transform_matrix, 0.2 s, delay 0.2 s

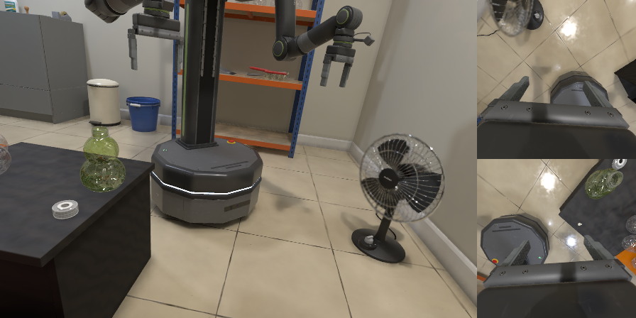R 253 -351 280, 0 0 -100, 0 -100 0, 110. L 425 234 281, 0 0 -100, 0 -100 0, 110. Camera 985 -634 326, -72 60 -36, 60 79 11
right matrix: 1.000 0.000 -0.001 0.253 0.000 -1.000 0.001 -0.351 -0.001 -0.001 -1.000 0.280; gripper: 0.110
left matrix: 1.000 0.000 -0.001 0.425 0.000 -1.000 0.001 0.234 -0.001 -0.001 -1.000 0.281; gripper: 0.110

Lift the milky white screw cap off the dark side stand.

right matrix: 1.000 -0.008 0.006 0.264 -0.008 -1.000 0.002 -0.366 0.006 -0.002 -1.000 0.276; gripper: 0.070
left matrix: 0.991 -0.131 0.015 0.433 -0.129 -0.987 -0.094 0.210 0.027 0.091 -0.995 0.273; gripper: 0.070
